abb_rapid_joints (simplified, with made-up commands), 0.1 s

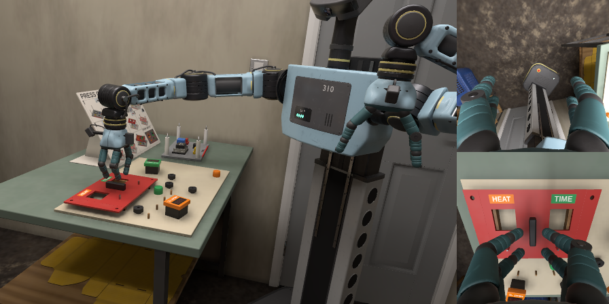R joints 82 36 -86 56 -95 86 -23, 601 -298 882, -1 0 -100, -73 -68 1, 28, tips 19 -22 131, 19 22 131, -19 22 131, -19 -22 131. L joints 128 85 -94 133 -63 112 -9, 302 301 1091, 0 0 -100, 48 -88 0, 112, tips 19 66 131, 19 -66 131, -19 -66 131, -19 66 131. Torso joints 670. Base. Camera 894 606 1237, -59 -76 -28, -80 59 9
T_ROB_R: MoveAbsJ [82.2,36.1,-86.1,55.7,-94.6,86.4,-23.4], v10, fine, tool0;
T_ROB_R: g_MoveTo 27.6;
T_ROB_R: Set_thumb [18.6,-22.0,131.3];
T_ROB_R: Set_index [18.6,21.8,130.8];
T_ROB_R: Set_middle [-18.6,21.7,131.3];
T_ROB_R: Set_ring [-18.6,-21.8,131.2];
T_ROB_L: MoveAbsJ [128.4,85.5,-94.4,133.3,-63.3,111.7,-8.6], v10, fine, tool0;
T_ROB_L: g_MoveTo 111.7;
T_ROB_L: Set_thumb [18.6,66.1,131.1];
T_ROB_L: Set_index [18.6,-66.1,131.0];
T_ROB_L: Set_middle [-18.6,-66.1,131.0];
T_ROB_L: Set_ring [-18.6,66.1,131.0];
Set_torso [670.1];
Set_base [0.0,0.0,0.0];

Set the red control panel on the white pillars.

T_ROB_R: MoveAbsJ [82.0,36.1,-86.1,55.7,-94.9,85.6,-23.4], v30, fine, tool0;
T_ROB_R: g_MoveTo 27.7;
T_ROB_R: Set_index [18.6,22.4,131.6];
T_ROB_R: Set_middle [-18.6,22.0,131.4];
T_ROB_R: Set_ring [-18.6,-22.2,131.3];
T_ROB_L: MoveAbsJ [128.4,85.5,-94.4,133.3,-63.3,111.6,-8.7], v10, fine, tool0;
